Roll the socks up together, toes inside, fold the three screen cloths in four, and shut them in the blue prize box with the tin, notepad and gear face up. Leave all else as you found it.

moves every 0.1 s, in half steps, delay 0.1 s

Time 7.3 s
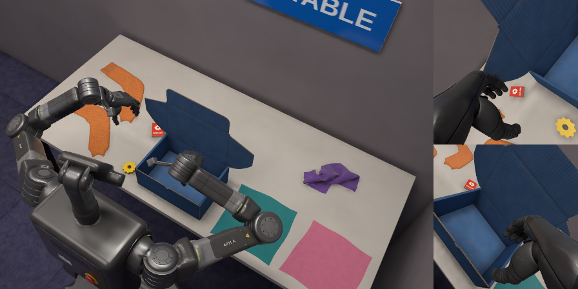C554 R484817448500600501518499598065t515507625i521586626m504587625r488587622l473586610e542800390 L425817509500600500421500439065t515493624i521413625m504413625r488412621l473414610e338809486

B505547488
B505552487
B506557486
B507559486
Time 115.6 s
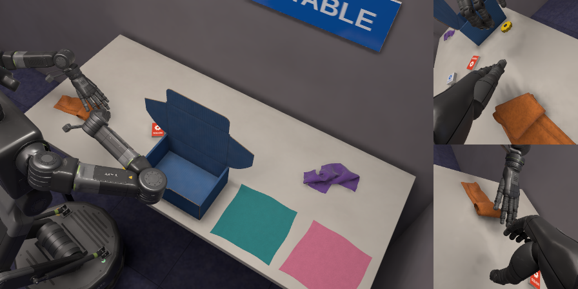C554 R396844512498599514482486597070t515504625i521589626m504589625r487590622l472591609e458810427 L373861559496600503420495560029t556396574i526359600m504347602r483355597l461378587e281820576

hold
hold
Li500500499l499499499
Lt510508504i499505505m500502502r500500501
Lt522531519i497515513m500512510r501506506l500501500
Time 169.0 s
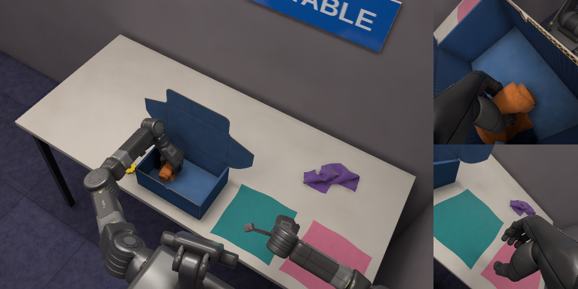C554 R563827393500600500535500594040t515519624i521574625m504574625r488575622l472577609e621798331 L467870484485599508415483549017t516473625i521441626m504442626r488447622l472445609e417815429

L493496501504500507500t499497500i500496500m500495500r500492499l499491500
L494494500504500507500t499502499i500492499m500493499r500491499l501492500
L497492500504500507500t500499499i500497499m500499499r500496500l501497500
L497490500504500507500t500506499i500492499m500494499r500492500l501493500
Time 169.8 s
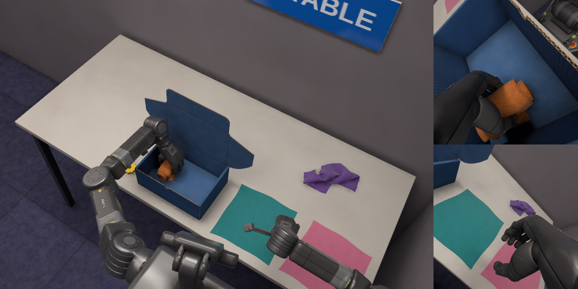C554 R563827393500600500535500594040t515519624i521574625m504574625r488575622l472577609e621798331 L465869485476596514417472548037t515479624i521426625m504428625r487427622l472425610e417813430

L500492497503500506500t500503500i500498500m500497500r500497500l500497500
L501492496503500503500t500506500i500494500m500494500r500494500l500494500
L503494497t500502500i500499500m500498500r500498500l500498500
L504494496t500506500i500494500m500494500r500494500l501495500
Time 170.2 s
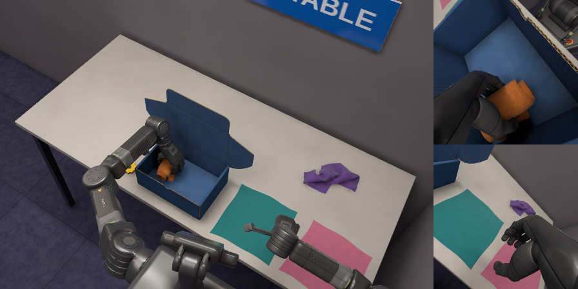C554 R563827393500600500535500594040t515519624i521574625m504574625r488575622l472577609e621798331 L465868485473595516418468547049t515485624i521421625m504421625r487421622l472419610e416813430

L504494496t500502500i500499500m500498500r500498500l500498500
L506494494t500507500i500494500m500494500r500494500l501497500
L507496493t500502500i500498500m500498500r500498500l500498500
L507496493t500507500i500493500m500494500r500493500l500494499
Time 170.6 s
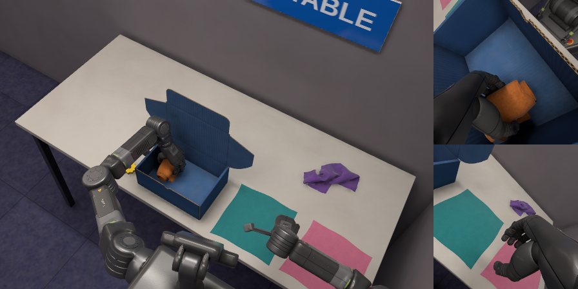C554 R563827393500600500535500594040t515519624i521574625m504574625r488575622l472577609e621798331 L465867485473595516418469547059t515490624i521416625m504416625r487416622l473415610e416813430

L507496493t500502500i500498500m500498500r500498500l500497500
L506494494t500507500i500494500m500493500r500494500l500494498
L506494494t500502500i500498500m500498500r500498500l500498499
L506492494t500507500i500494500m500493500r500493500l500494498
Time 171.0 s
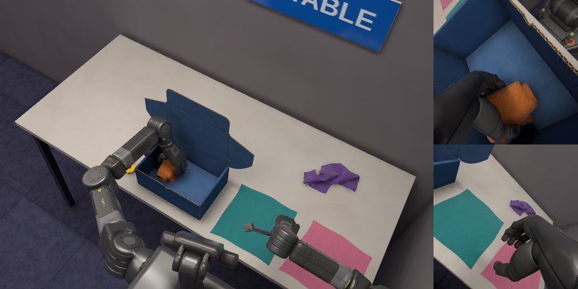C554 R563827393500600500535500594040t515519624i521574625m504574625r488575622l472577609e621798331 L467867484473595516418469547070t515495624i521411625m504411625r487410622l473410609e416813430

L506490494r500495500
L504484496m500496500
L503476497
L503464497
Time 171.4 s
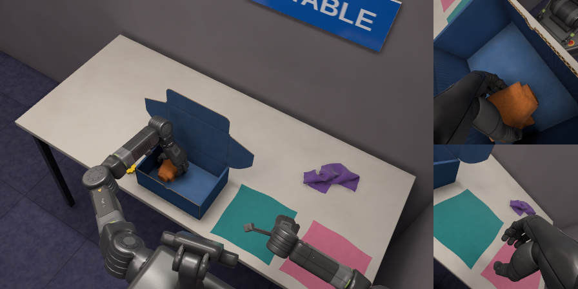C554 R563827393500600500535500594040t515519624i521574625m504574625r488575622l472577609e621798331 L468865484473595516418469547080t515501624i521406625m504406625r487405622l473406607e416812430

L501454496
L501450496
L503448494499500499500t500497500i500503500m500503500r500502500l500502501
L507448493496496493500i500501500m500501500r500506500l500504502
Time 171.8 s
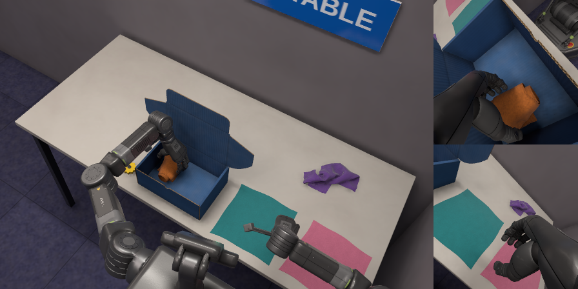C554 R563827393500600500535500594040t515519624i521574625m504574625r488575622l472577609e621798331 L468856483473595516418469547080t515501624i521406625m504406625r487405622l473405607e416809431

L511448489493490484500t501493501i500503500m500502500r500506500
L516448482490486482500t500496500i500504500m500504500r500503500
L520446472490486482500t500496500i500505500m500505500r500505500l500504501
L525444466491488480500i500505500m500505500
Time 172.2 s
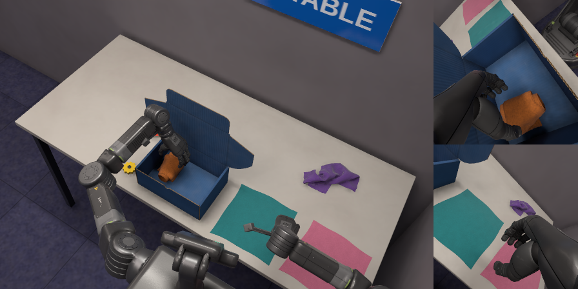C554 R563827393500600500535500594040t515519624i521574625m504574625r488575622l472577609e621798331 L471846481482598509412480543070t515495625i521411625m504410625r487411622l473410609e414807430

L528446466491488480500t500497500i500504500m500505500
L518464476493492487500t500499500i500501500m500501500
Lt500494500i500503500m500501500
Lt500501500i499500500
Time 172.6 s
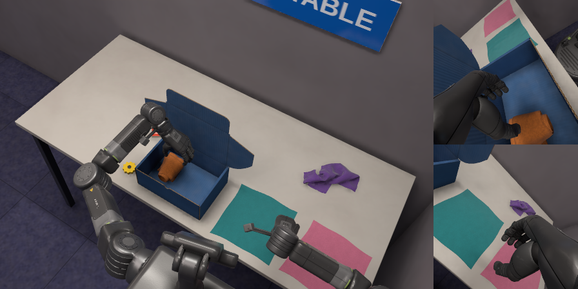C554 R563827393500600500535500594040t515519624i521574625m504574625r488575622l472577609e621798331 L475838475492600503407492537063t515493625i521415625m504414625r487415622l473413610e411807429

L501498499t500497500i500503500m500502500
Lt500501500i500499500
hold
R501498499 L503498494500498500500t500499500i500501500m500502500r500502500l500502500
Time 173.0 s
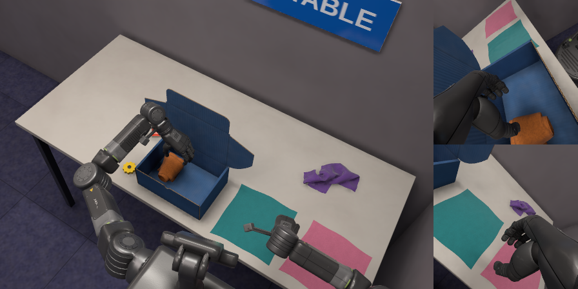C554 R563827393500600500535500594040t515519624i521574625m504574625r488575622l472577609e621798331 L475838475492600503407492537060t515491625i521416625m504415625r487415622l473413610e411807429

R507502504 L518498484500490497500t500497500i500503500m500501500
R514504511 L534496475500480497500t500499500i500502500m500502500l500501500
R517508514 L542496466500476497500t500499500m500501500r500502500l500502500
R516508516 L544496465501474496500t500494500i500503500m500503500r500503500l500503500
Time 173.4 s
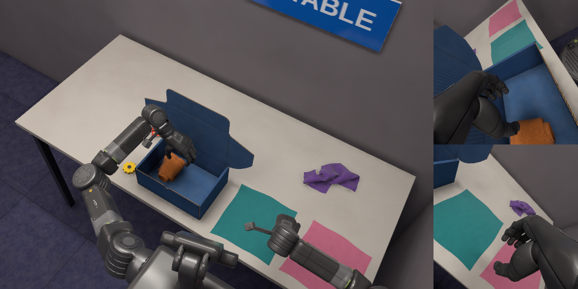C554 R564828395501600500535500594040t515519624i521574625m504574625r488575622l472577609e621799330 L480838472493600502404493528057t515489625i521418625m504417625r487417622l473415610e410808428

R514510517 L542498466500474494500t500497500m500503500r500503500
R514510517 L542496469500474494500t500497500m500502500r500504500l500503500
R513512516 L544498467499474496500i500502500m500502500r500502500l500500499e493498496
R513512516 L545498469499474496500t500497500m500501500r500503500l500503500
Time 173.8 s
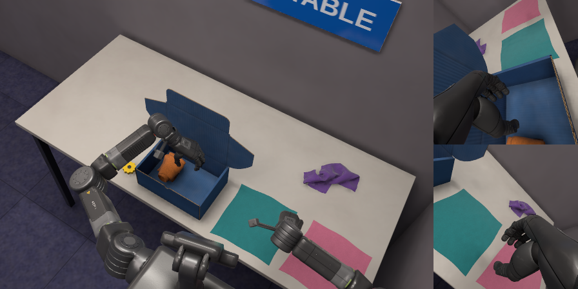C554 R567831399500600500535500594040t515519624i521574625m504574625r488575622l472577609e621801330 L489838466496600501401496510050t515485625i521421625m504420625r487421622l473419610e408808427

R513512516 L544498470500474494500t500493499i500504500m500502500l500502500
R513512516 L542498469500474494500t500496500i500504500m500505500r500504500l500504500
R513512516 L542496469501474496500t500497500m500502500
R513514516 L542498469500474497500t500501500m500502500l500501500
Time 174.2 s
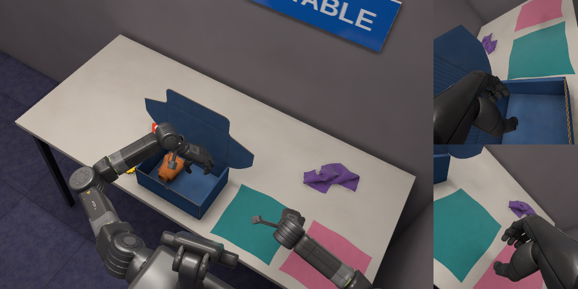C554 R570834403500600500535500594040t515519624i521574625m504574625r488575622l472577609e621802330 L498838460499600500400499491041t515480624i521425625m504424625r487424622l473422609e408809426

R510514516 L545498469500474497500m500502500
R510516516 L548500469500474497500t500501500m500502500
R510518518503500500500 L552502467501474499500
R513518518503502500500 L554506466501472499500
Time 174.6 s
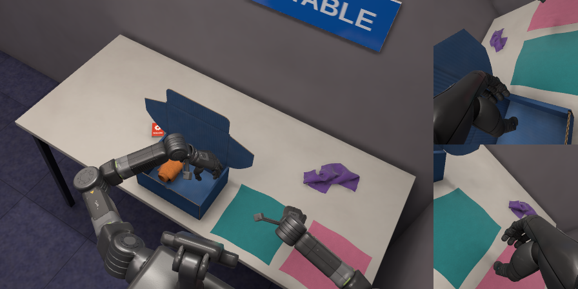C554 R572837407500600500535500594040t515519624i521574625m504574625r488575622l472577609e620804330 L508838454501600500404501473041t515481624i521426625m504426625r487425622l472423609e413812428

R510518518 L557508466501472499500
R510520518503502500500 L555510465501472499500
R509522517 L552512467501472499500
R507524516 L549514470501472499500
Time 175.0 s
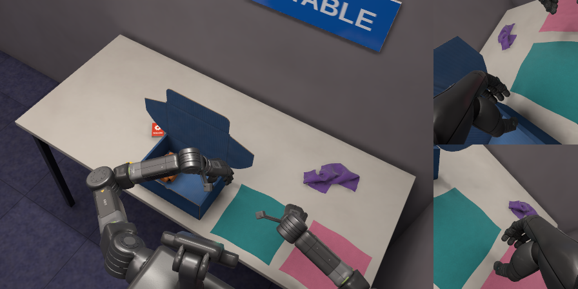C554 R574842412500600501536499593040t515519624i521574625m504574625r488575622l472577609e619807331 L519840447501600501411502454041t515481624i521426625m504426625r487425622l472423609e423816431

R506524517503500497500 L544516473501472499500
R506526514 L537516477501474499500
R503528511503502500500 L528518483501474499500
R501528507503502500500e499510499 L520520489501474499500
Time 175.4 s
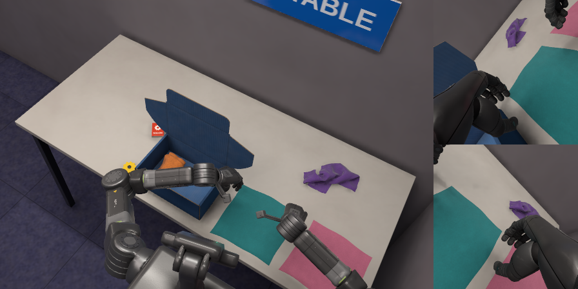C554 R576847415501600502536497593040t515519624i521574625m504574625r488575622l472577609e618810331 L528844443502600502422503438041t515481624i521426625m504426625r487425622l472423609e433821432

R501530504 L511526494501482499500
R501532504 L506532497501490499500e504512496
R500536503 L501538499500494500500
R499536504 L500544500500494500500
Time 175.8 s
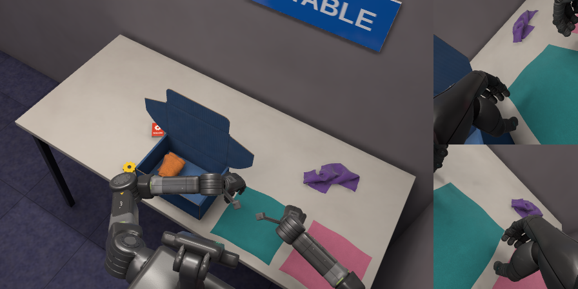C554 R576854416501600503537497593040t515519624i521574625m504574625r488575622l472577609e617812331 L530850442503600503430504429041t515481624i521426625m504426625r487425622l472423609e436824431

R499540501 L503550500500496500500
R499542501 L503556500500496500500
R499544501 L501560501500496500500
R499542501 L500556500500496500500
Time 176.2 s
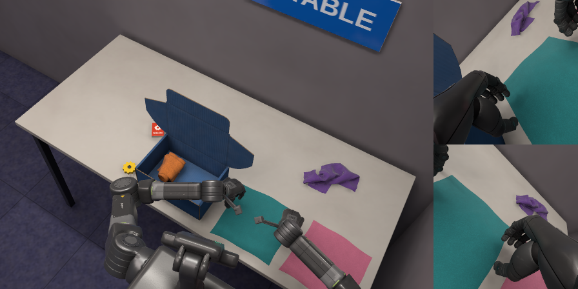C554 R576863417501600503537497593040t515519624i521574625m504574625r488575622l472577609e616817330 L531861442502600503432504427041t515481624i521426625m504426625r487425622l472423609e435830428

R499528499 L500538500
L500514500501498499500
L500498497
hold
